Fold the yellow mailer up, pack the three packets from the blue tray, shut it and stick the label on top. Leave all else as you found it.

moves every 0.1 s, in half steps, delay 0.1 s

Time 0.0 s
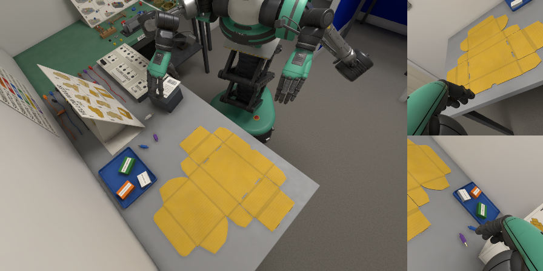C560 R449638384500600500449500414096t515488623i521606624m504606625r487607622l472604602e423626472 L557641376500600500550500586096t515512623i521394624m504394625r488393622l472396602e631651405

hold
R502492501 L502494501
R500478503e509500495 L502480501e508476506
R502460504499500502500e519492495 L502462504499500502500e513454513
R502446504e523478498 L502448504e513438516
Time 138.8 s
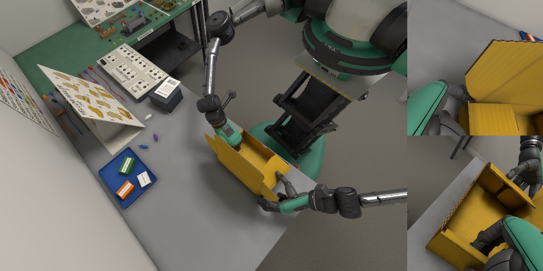C560 R508681339497600502569504428005t514534624i523554625m506553625r490543556l478541551e502616434 L538672293451546574565462566094t514507624i524398625m506397625r490460566l479461559e659617287

L540494452489508504500
L546494457481520510500t500499500
L549492460477526512500t503502501
L548492461476528514500t504502501
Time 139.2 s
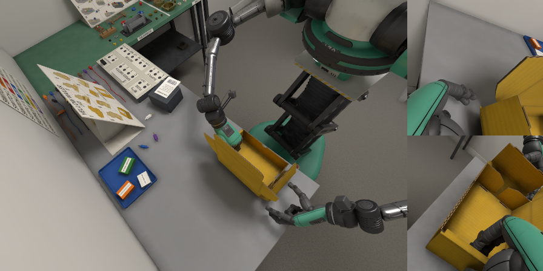C560 R508681339497600502569504428005t514534624i523554625m506553625r490543556l478541551e502617434 L547671284454550573571471564092t511504624i524398625m506397625r490460566l479461559e664614288

L546492463476528514500t503503501
L545494467476526514500t502497500i500503500m500502500
L532496477477526515500t501496500i500509500m500508500
L515500492477526515500t500490500i500510500m500511500e500506503
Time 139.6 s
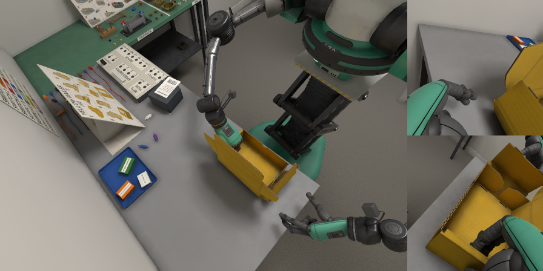C560 R508681339497600502569504428005t514534624i523554625m506553625r490543556l478541551e502617434 L557670277463559571584490553093t515507624i524400626m506398625r490460566l479461559e667613289

L506500499478524518500t500498501i500500501m500501500r500500499
L506498499476524516500t500504499i500501500m500501500
L507500501477524515500t500503498i500502499m500502499
L507500501479524516500i500501499m500504500
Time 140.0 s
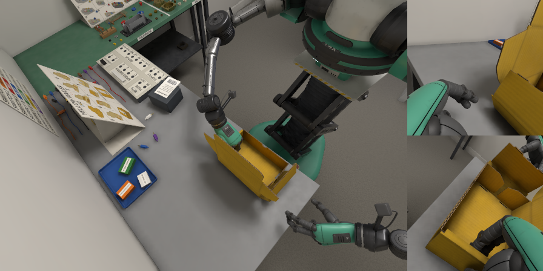C560 R508681339497600502569504428005t514534624i523554625m506553625r490543556l478541551e502616434 L559670276467565568592506539084t515502625i524404627m506404626r490460566l479461559e667614289

L507500501479524516500t500497499i500502499m500504500
L507500501476524516500t500495500i500501500
L507500501476524516500t500496501i500503500m500502500
L507500501479522516500t500491501i500505501m500504500r500500498l500500498
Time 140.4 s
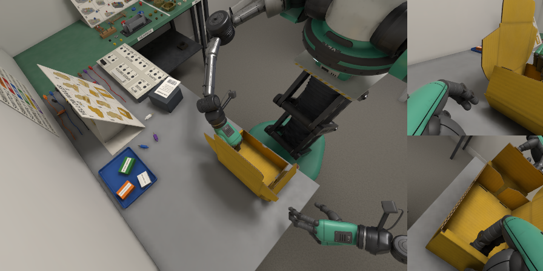C560 R508681339497600502569504428005t514534624i523554625m506553625r490543556l478541551e502616434 L561670276470573561595524518076t515500624i523408625m506409625r490460566l479461559e666618291

L506498502479522516500t500499500i501500500m500499500r500500501l500500501
L506498502477524515500i500499500m500499500r500500501l500500501
L507500501476524516500
L507500501478524518500
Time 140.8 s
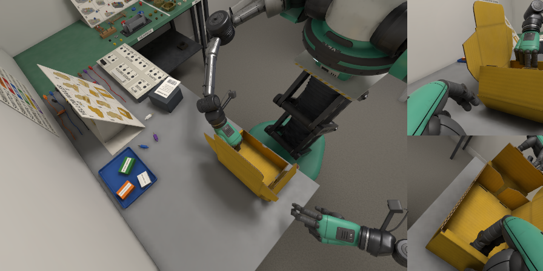C560 R508681339497600502569504428005t514534624i523554625m506553625r490543556l478541551e502616434 L563670276470579553593537497073t515497625i524409626m506409625r490460566l479461560e665620291

L509500502479524516500e496504499
L508498499477524515500
Ri499497499m500496499 L508500499477524515500
L507500501478524518500
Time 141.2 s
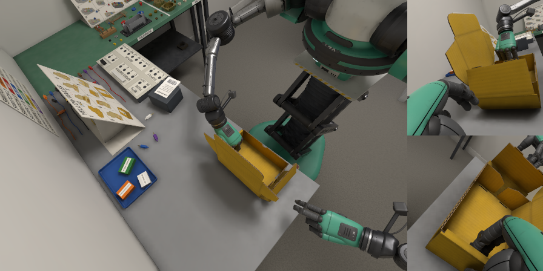C560 R508681339497600502569504428005t514533624i523554625m506553625r490543556l478541551e502617434 L565670276469584545585546474074t515498624i524409626m506409625r490460566l479461560e664621291

L507500501478524518500
L509500502477522515500
L509500502477522515500
L509500502480522515500
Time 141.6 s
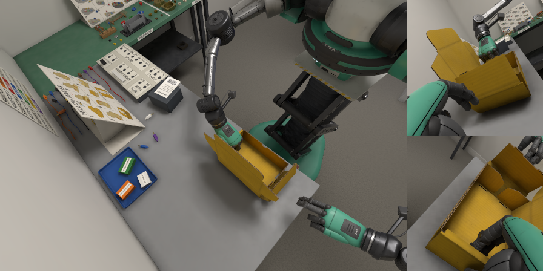C560 R508681339497600502569504428005t514534624i523554625m507553626r490543556l478541551e502617434 L567670276465586536573549453074t515498624i524409626m506409625r490460566l479461560e664623292

L504500501487514510500
L501500498495506503500
hold
hold
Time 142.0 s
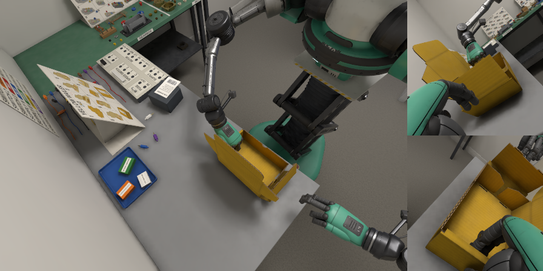C560 R508681339497600502569504428005t514534624i523554625m507553626r490543556l478541551e502617434 L568670276462587532566549443074t515498624i524409626m506409625r490460566l479461560e663623292

L478498521511506509500
L457494542520512519500
L447494555524514525500e456550513
L447494555522512523500t500502500i500498500m500498500e456542513
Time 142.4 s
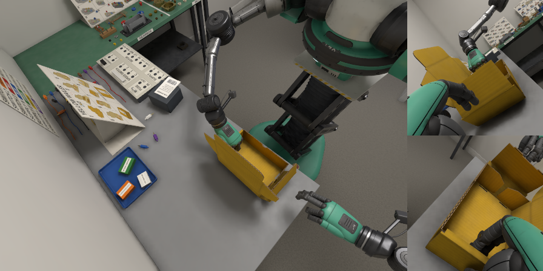C560 R508681339497600502569504428005t514534624i523554625m507553626r490543556l478541551e502617434 L562669282457580542558560445074t515498624i524409626m506409625r490460566l479461560e658630293

L448488553514508514500
L449486552t500498500i500502500m500502500
L457494545503500503500t500495500i500502500r500500499l500500499
L464504537506500505500t500491500i500504500m500505499r500500497l500500498
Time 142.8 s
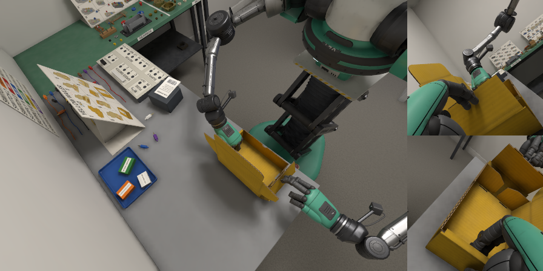C560 R508681339497600502569504428005t514534624i523554625m507553626r490543556l478541551e502616434 L551666293453572551549569448074t515498624i524409626m506409625r490460566l479461560e652635295

L466512534508500506500t500487500i500505500m500506499l501500497
L469512531505500507500t500492500m500505500r500500497
L475512524498500499500t500491500i500507500m500506500r500500497l501499497
L484510516492500494500t500492499i500508500m500507500r500500497
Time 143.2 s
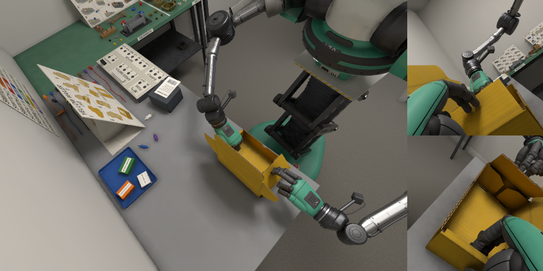C560 R508681339497600502569504428005t514534624i523554625m507553626r490543556l478541551e502616434 L545668300450568554546573450057t515487625i524414626m506415625r490460563l479461557e648640298

L488510511489500491500t500491499i500507500m500507500r500500497l500500498
L490510510488498490500t500506500i500501500m500500501r500500505l500500502e503486487
L490510510489498488500i500498500r499499504
L491508508490500490500m500496501r499499504l500500502
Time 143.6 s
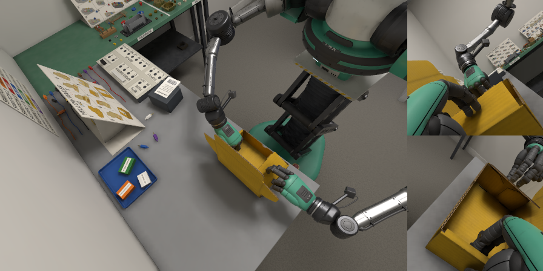C560 R508681339497600502569504428005t514534624i523554625m507553626r490543556l478541551e502616434 L543670302454574549550567446044t515480624i524420626m506421625r491460561l479460555e648638296

L493506505492500494500r500500502l500500502
Lt500501500m500498500
hold
Ll500501501
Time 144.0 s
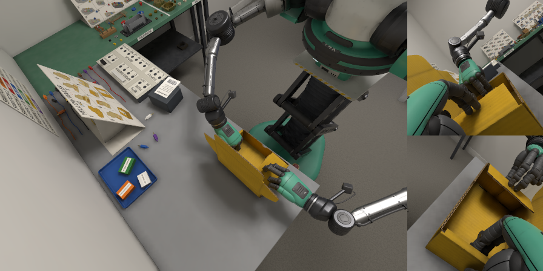C560 R508681339497600502569504428005t514534624i523554625m507553626r490543556l478541551e502616434 L542671303457579545554562443057t515489624i524418626m506416625r490460566l479460559e648637295

hold
hold
L497502500
L496504502m500501500
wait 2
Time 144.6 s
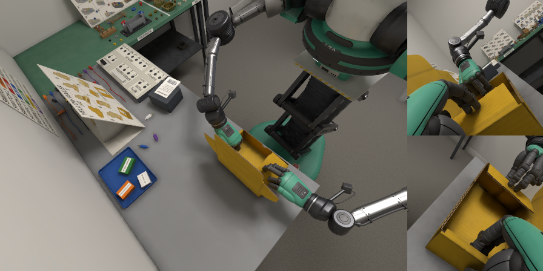C560 R508681339497600502569504428005t514534624i523554625m507553626r490543556l478541551e502616434 L541672304457579545554562443057t515489624i524418626m506417625r490460566l478461559e648637295

Rt502514496i500497499m499495498 Lm499501500
hold
Rt503523491i499492497m499491495r500499501l501500501 L498504499495500493500t500495500i500505500m500505500
Rt505535483i497486494m499485491 L497508500486500486500
Rt506539479i496484493m499483490 L496512502480500481500
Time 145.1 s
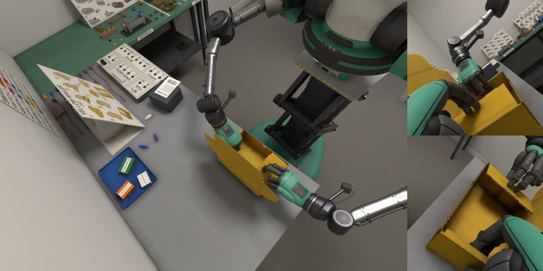C560 R508681339497600502569504428004t514534624i524553625m506553625r490543556l478541551e502616434 L541672304460581543555559441053t515487624i524419626m506418625r490460566l478461559e648636294

Rt506539479m499483490r501500500 L496516505477500478500t500497500i500501500m500501500
Rr500500499l500501499 L497516503478500479500t500495499i500502499m500502499r500499498l501499499
Ri496484492 L497512500480500481500t500493499i500504499m500504499l501499498
L498510499481500482500r500500498
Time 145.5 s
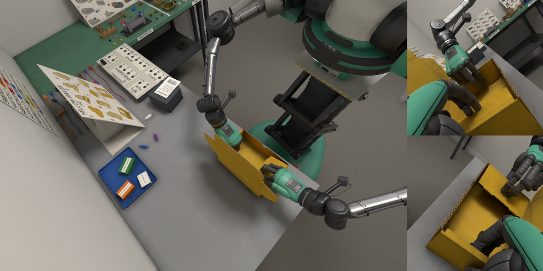C560 R508681339497600502569504428003t515535624i523553625m506553625r490544556l478542551e502616434 L541676304472591530562540433046t515482624i524422625m506421625r490460565l479461559e646632291

Ri498483492 L498508499481500482500t500495500i500504500m500504500r500500498
Rt506539479i502481491 L500510500483500483500i500504500m500504500l500500499
Ri500482492 L500512500483500483500t500497500i500504500m500504500
Rt504539479i494486494 L500512500480500481500t500497500i500504500m500504500
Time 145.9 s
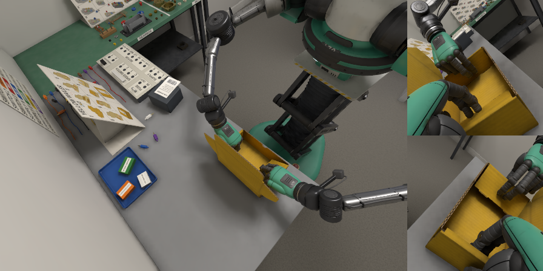C560 R508681339497600502569503428003t516535624i526552625m506553625r490543555l478542551e502617434 L541677303484597517566524429036t515476624i524425625m506425625r490459563l479460557e643630289

L500510500477500478500t500497500i500504500
Rt501521492i497493497m499491496 L500510500475500477500t500497500i500504500m500503500
Rt501500500i502499500m500499500 L500510500475500477500t500497499i500504500m500503500
Rt501499500i502500500m500501500 L498508499481500482500t500497499i499504500m500503500
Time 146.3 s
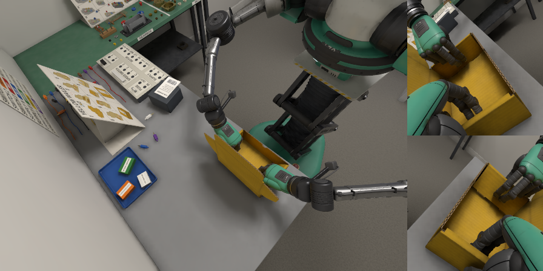C560 R508681339497600502569503428004t515535624i524553625m505553625r490543555l478542551e502617434 L542680303500600501568501427030t515473624i524429625m506428624r490459563l479460557e638628288

Rt501498500i501501500 L501506496491500492500m500503500
Ri501502499m500502499 L504504495500500500500i500503500
Rt501498499i501502499m500503499 L505504494503500503500t500499500i500503500m500502500
Rt500493500i502511499m500511500r500499502l501498503 L506504492503500503500
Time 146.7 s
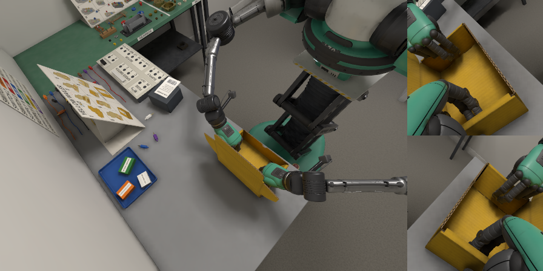C560 R508681339497600502569503428009t516532624i526555625m506555625r490543555l478542550e502617434 L542680303504600495568494427025t516471623i524430625m506430625r490459562l479460557e637627288

Rt500491500i499514499m500511500r500497508l500499503 L508504491503500503500t500498500i500503499
Rt499495501i499510501r500497511l501498506 L506504492506498505500i500504499m500503499
Rt499500501i497503501r500499510l500499503 L506504492509498508500m500503499
Rr500499509l501498504 L505504491512500510500t500499500e517496498
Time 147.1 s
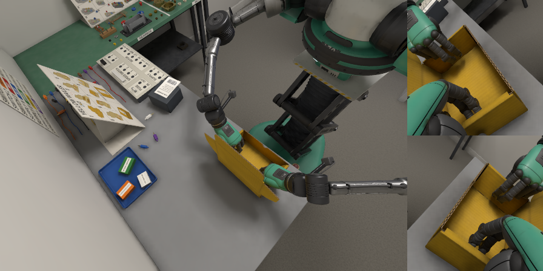C560 R508680339497600501569503428028t515524624i526568625m506566625r490541559l478540555e502616434 L543680302501600498568498427023t516469623i524431625m506430625r490459562l479460557e640627288

Rt500503500r500500509l501499503 L504504493514500511500
Rr500500509 L504502493511500509500m500503499
Rr500500510 L502504494507500504500i499504499
Rr500501511l500500501 Lt500499500m500503500
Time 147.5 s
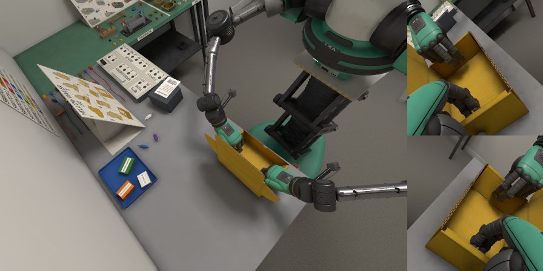C560 R508680339496600501569503428025t515527624i524566625m506567625r490540563l479539558e502616435 L543680302494600505568507427022t516468623i524431625m507431625r490459563l479460557e642627288

Rr500501511l500500501 Lt500497500i499505500m500504500
Rr500502511 Lt500496499i499505499m500504499
Rr499503509 L499504494501500498500
R500520500r499503509 L498504496494498492500t500501500i500502499m500502499
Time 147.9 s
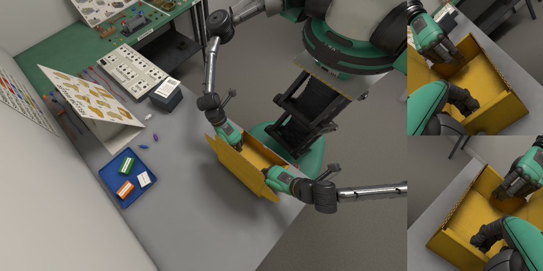C560 R507679339496600500569503427024t515527624i524566625m506567625r491538567l479539559e502616435 L543680302494600506568508427019t516467623i523432625m507432625r490459562l479460557e642627288

L497506497486498486500t499507501i500499500m500499500r500500502l500500502
L497506497483500483500t499510502i500497501m500497501r500501503
L497506497486500486500r499500502
Rr499503508 L497508497492500491500r499500503l500500501
